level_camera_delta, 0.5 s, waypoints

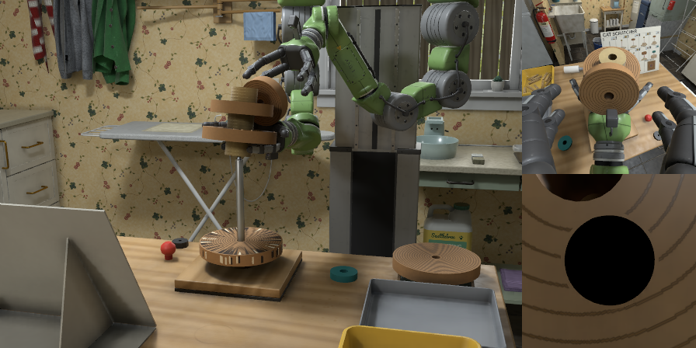R -45 234 1265, -56 -10 -82, -83 0 56, 126, tips 18 -99 131, 18 103 128, -18 33 150, -18 -31 150. L 31 131 1371, -49 49 -73, -83 0 56, 120, tips 18 68 147, 18 -68 146, -18 -68 147, -18 68 147. Base. Camera 1391, 0 24 97, 100 2 0

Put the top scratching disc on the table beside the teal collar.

R500500500500500500500t500500500i500500500m500489499r500511498 L488522478491502506501t500501500i500500500m500500500r500500500 B500500500
